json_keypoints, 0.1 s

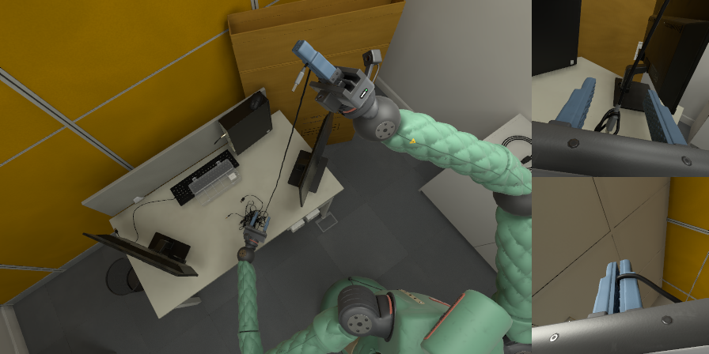R 464 519 1409, 12 72 69, 54 53 -65, 3. L 413 685 228, 98 -20 -4, -20 -98 0, 56. Camera 108 476 1830, 31 14 -94, 19 -98 -8
{"right": {"points": [450.3, 432.3, 1326.3, 458.3, 512.5, 1415.9, 470.5, 524.6, 1401.1]}, "left": {"points": [295.2, 709.5, 232.2, 404.8, 647.7, 228.0, 420.3, 722.2, 228.0]}}

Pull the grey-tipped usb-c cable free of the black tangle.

{"right": {"points": [450.4, 432.3, 1326.3, 459.1, 513.2, 1415.1, 469.8, 523.9, 1402.1]}, "left": {"points": [303.5, 706.7, 231.6, 413.0, 644.8, 227.3, 428.7, 719.2, 227.2]}}
